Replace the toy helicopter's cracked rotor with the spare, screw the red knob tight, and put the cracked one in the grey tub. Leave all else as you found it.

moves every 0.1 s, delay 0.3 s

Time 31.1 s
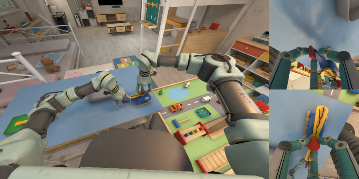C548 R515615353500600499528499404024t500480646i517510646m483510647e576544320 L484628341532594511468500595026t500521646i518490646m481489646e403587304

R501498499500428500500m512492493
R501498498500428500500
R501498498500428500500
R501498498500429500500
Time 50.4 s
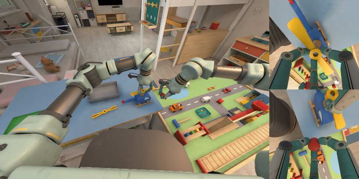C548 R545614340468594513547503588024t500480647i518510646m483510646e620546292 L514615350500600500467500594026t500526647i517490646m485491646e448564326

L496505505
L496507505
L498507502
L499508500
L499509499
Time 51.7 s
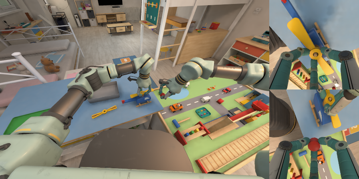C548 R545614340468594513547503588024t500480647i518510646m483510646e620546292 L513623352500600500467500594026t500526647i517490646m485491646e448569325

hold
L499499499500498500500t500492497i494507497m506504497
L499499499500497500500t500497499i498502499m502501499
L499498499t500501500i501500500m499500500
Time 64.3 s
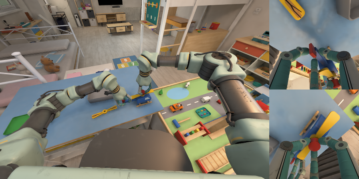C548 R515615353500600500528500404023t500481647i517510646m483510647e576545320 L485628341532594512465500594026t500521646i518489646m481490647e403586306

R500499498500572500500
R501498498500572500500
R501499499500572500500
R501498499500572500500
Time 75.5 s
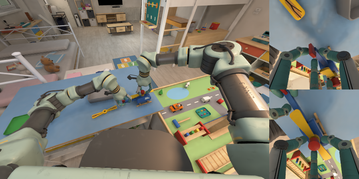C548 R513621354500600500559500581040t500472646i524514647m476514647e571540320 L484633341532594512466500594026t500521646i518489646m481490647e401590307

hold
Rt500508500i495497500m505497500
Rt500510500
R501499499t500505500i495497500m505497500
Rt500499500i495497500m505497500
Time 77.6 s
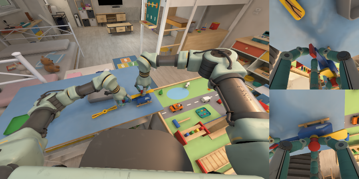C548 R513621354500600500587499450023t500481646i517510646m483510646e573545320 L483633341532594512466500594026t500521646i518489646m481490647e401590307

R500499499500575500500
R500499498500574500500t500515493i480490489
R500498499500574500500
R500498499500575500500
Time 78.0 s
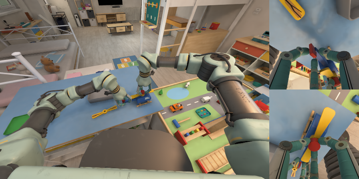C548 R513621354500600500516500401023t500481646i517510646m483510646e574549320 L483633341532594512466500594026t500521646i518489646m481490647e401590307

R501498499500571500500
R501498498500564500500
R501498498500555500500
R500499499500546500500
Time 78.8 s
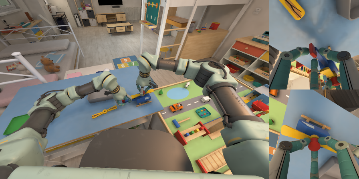C548 R513621354500600499401500484023t500481646i518509646m484511645e575559320 L483633341532594512466500594027t500522647i518489646m481490647e401590307

R501498499500505500500
Ri477493489m516485490 Lt500498500
hold
hold
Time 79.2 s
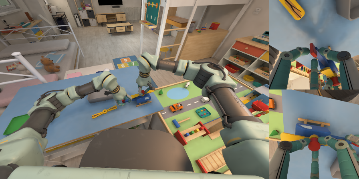C548 R513621354500600500400500502023t500481646i518509646m485512645e575560320 L483633341532594512466500594027t500522647i518489646m481490647e401590307

Lt500498499
R500498499501502500500
R500498499500510500500t500516492m514485490 Lt500498499
R500498499500518500500
R500498499500517500500
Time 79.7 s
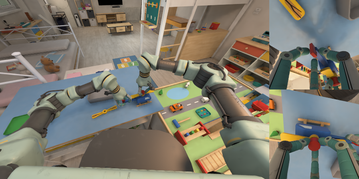C548 R513621354500600500400500502022t500481646i517510646m485512645e575560320 L483633341532594512466500594026t500522647i518489646m481490647e401590307

Re498506500
hold
Ri478492488m513483490
hold
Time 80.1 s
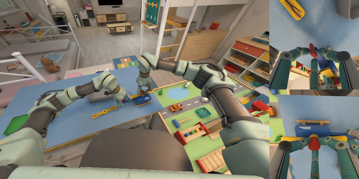C548 R513621354500600500402500519022t500481646i517510646m486512645e575561320 L483633341532594512466500594026t500521647i518489646m481490647e401590307

Lt500498499
R500498499501499500500t500509496i488496495m507492496 Lt500507499i507496500m493495500
R500498499501497500500t500501500i499500500m501500500 Lt500518499i515492500m486491500
R501498499500496500500t500499500i501501500m499501500 L500498498t500523499i516491500m485491500
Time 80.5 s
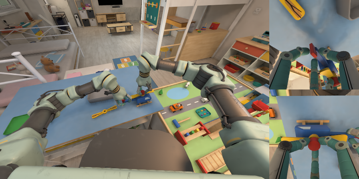C548 R515617353500600500402500519022t500481646i517510646m486512645e577557320 L485628341532594512465500594026t500521647i518489646m481490647e403586306

R501498499500496501500t500498500i502501500m498501500 L500497498m489494500
R501491499t500497499i503501499m497501499 L497489498t500504500
R501478499t500492500i507503500m492503500 L493476497t500498501
R511467496t500485500i513507500m485506501 L482473493499500502500t500496501
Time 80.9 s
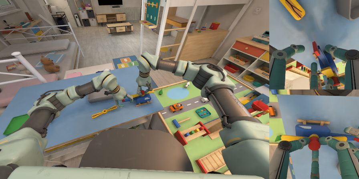C548 R515616354500600500401500516027t500479646i519512647m484513646e577557320 L485628341532594512465500594061t500542646i532482647m468482647e403586306

R527463492 L466481487497498505500
R544468487t500492500i507504500m491503500 L453495481495496510500t500499500
R554475485 L445504478494495514500
R560482483m498500500 L442510477493494516500
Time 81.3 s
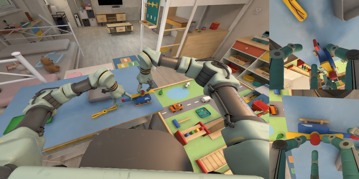C548 R517609353499600500401499514049t500467646i528516646m474517646e578553320 L481621339531594511465500594066t500541647i535480646m465480647e401582306

R562486483 L441514477492494517500
R563487483 L448519480493494516500
R562487483m499500500 L461524485495495513500
R559488484 L477523490497497509500
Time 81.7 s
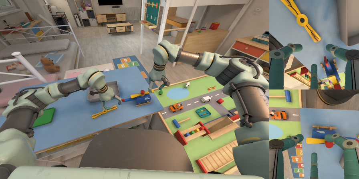C548 R535601349499600500401499514059t500462646i533519646m468519646e594547315 L462623332515599506459501591065t500541647i535480646m465480647e391576301

R553488485 L489515495
R539490489
R522493493
L500499499
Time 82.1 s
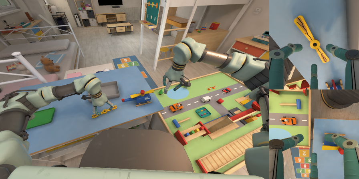C548 R556597344499600500401499514060t500462646i533519646m467519646e612544304 L449631327501600500454500589065t500541647i535480646m465480647e385574297

hold
hold
hold
R500499499
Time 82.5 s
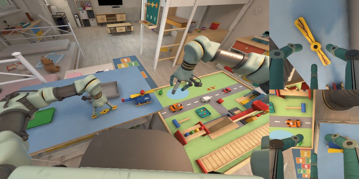C548 R563595342499600500401499514060t500462646i533519646m467519646e618543298 L448632327500600500454500589065t500541647i535480646m465480647e385575297

L500502499500499500500t500495500i496502500m505503500
L499510499500498500500
L499516499t500495500i496502500m505503500
L499519499500498500500t500495500i496502500m505503500
L499517499t500495500i496502500m505503500
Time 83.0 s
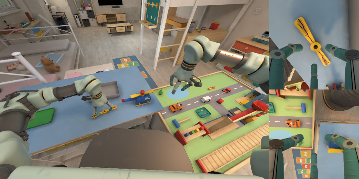C548 R563595342499600500401499514060t500462646i533519646m467519646e618542297 L448633327500600500454500589061t500538647i534481646m467481647e385575297

L500514499t500495500i496502500m505503500
L500509499t500495500i496502500m505503500
Lt500495500i496503500m505503500
Lt500495500i496503500m505503500
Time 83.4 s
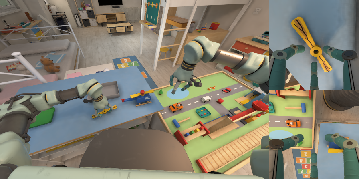C548 R563595342499600500401499514060t500462646i533519646m467519646e618542297 L448639327500600500452500588048t500532647i529483646m473484647e385578295

Lt500495500i496502500m505503500
Lt500495500i496502500m505503500
Lt500501500i496503500m505503500
Li496503500m506503499
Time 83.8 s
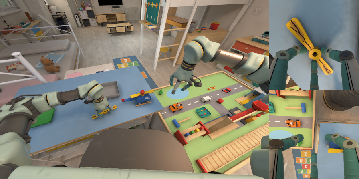C548 R563595342499600500401499514060t500462646i533519646m467519646e618542298 L448641327500600500452500588037t500526647i524486646m478488647e385580295

Li496503500m506504499
Li496503500m505504500
Li496503500m505503500
L500496500t500497499i498502499m502501499
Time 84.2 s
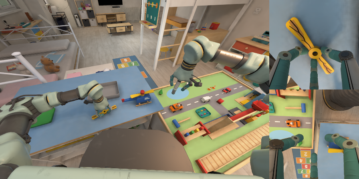C548 R563595342499600500401499514060t500462646i533519646m467519646e618542298 L448641327500600500452500588029t500527647i520488647m485491647e385580295

L499483502500501500500t500493498i494504497m506503496
L498468507500502500500t500489496i490506494m510506493
L494459523500505500500i489506494m510506494
L491460539500507500500
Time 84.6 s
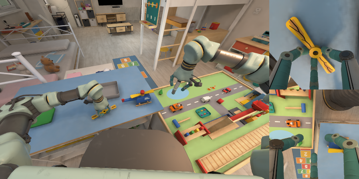C548 R563595342499600500401499514060t500462646i533519646m467519646e618542298 L448640327500600500452500588027t500527647i519489647m487492647e385579295

L488467553500509500500i492507496m507506496
L486476560500509500500t500490496i493508496m506507496
L484484564500510500500t500493497i497506498m503505498
L484489564501509500500t500493498i497507498
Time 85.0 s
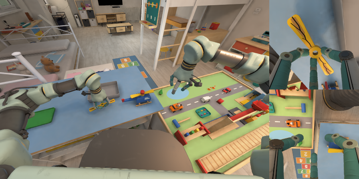C548 R563595342499600500401499514060t500462646i533519646m467519646e618542298 L446628336500600500457500590023t500526647i516488645m489492645e385572298

L486495558501508501500t500491497i496507498
L488499549501506501500t500490497i495508497m505506497
L492501531t500489496i493508496m506507496
L496500514501502500500m505507496
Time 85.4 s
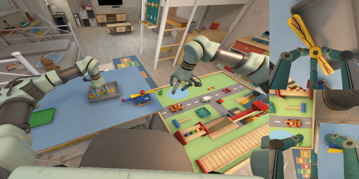C548 R563596342499600500401499514060t500462646i533519646m467519646e618542297 L440623358501600499468501595024t500527647i516489646m489493645e391565305

Li494509496
L499498499501500500500
hold
hold
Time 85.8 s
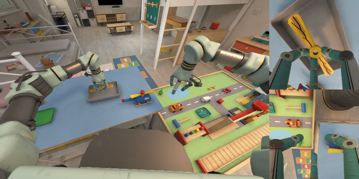C548 R563596341499600500401499514060t500462646i533519646m467519646e618542297 L438623369500600499472501596023t500527647i516489646m490493645e398562310

L500513500500501500500m504506497
L500527500
L500538500500502500500
L500537500500502500500i495509496m503506498
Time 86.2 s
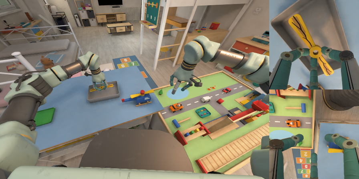C548 R563595341499600500401499514060t500462646i533519646m467519646e619542297 L438623369500600500472500596023t500527647i516490646m490493645e398563310

L500530499501502500500
L500520499
L500510499
hold
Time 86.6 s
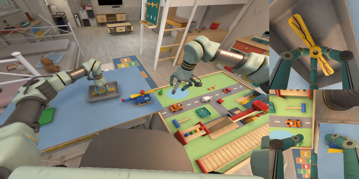C548 R563595341499600500401499514060t500462646i533519646m467519646e618542297 L438636369500600499474501597023t500527647i516490646m489493645e399569310

L500500499
hold
Li496509497m502507498
hold
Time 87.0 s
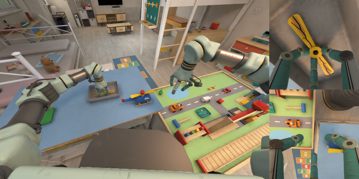C548 R563595341499600500401499514060t500462646i533519646m467519646e618542297 L438640369500600500475500597023t500527647i516490646m489493645e400572310

Lt500494498i498505499m501503499
L500498499500498500500t500499500i499500500m501500500
L500498499500497500500t500501500i501499500m499499500
L500497499t500502500i502499500m497499500
L500490499t500503500i504499500m496498500
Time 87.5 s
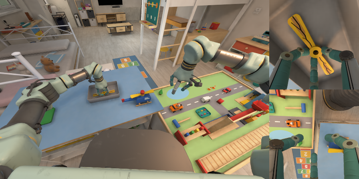C548 R563595341499600500401499514060t500462646i533519646m467519646e618542297 L438640369500600500475500597024t500528647i517490646m489493646e400572310

L500476499500501500500t500507499i509496500m489494500
L499461498500502500500t500513499i514492500m481489500
L500450496t500509499i512493500m483490500
L501444491500502500500t500502500i508496500
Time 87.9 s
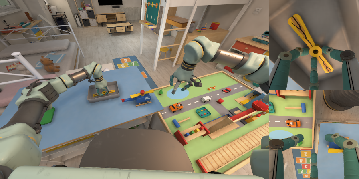C548 R563595341499600500401499514060t500462646i533519646m467519646e618542297 L438637369500600500473500596034t500532647i521487646m484490646e400570310

L501443483m495497500
L501446474e485475493
L502449467
L501455467i501500500
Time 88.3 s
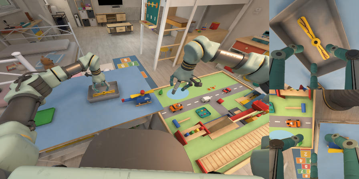C548 R563595341499600500401499514060t500462646i533519646m467519646e618542297 L438622368500600501475499597060t500540646i532481646m468481646e397563310

L501462472
L501473480
L501484489
L501493495499500500500
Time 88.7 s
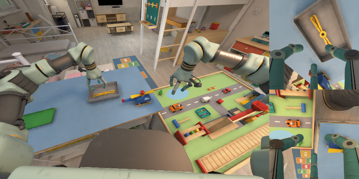C548 R562601341499600500401499515060t500462646i533519646m467519646e616547297 L437610359500600501476499597061t500539647i533481646m467480646e389559308

hold
hold
hold
hold
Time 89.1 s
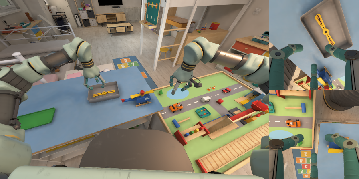C548 R562601341499600500401499515060t500462646i533519646m467519646e616547297 L437605355500600500476500597061t500539647i534481646m467480646e387556306

hold
hold
hold
hold
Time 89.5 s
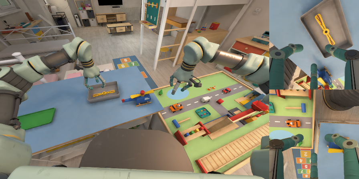C548 R562601341499600500401499515060t500462646i533519646m467519646e616547297 L437605355500600500476500597061t500539647i534481646m467480646e387555306

hold
hold
hold
hold
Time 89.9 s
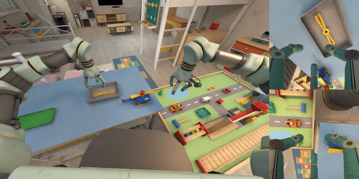C548 R562601341499600500401499515060t500462646i533519646m467519646e616547297 L437605355500600500476500597061t500539647i534481646m467480646e387555306

done
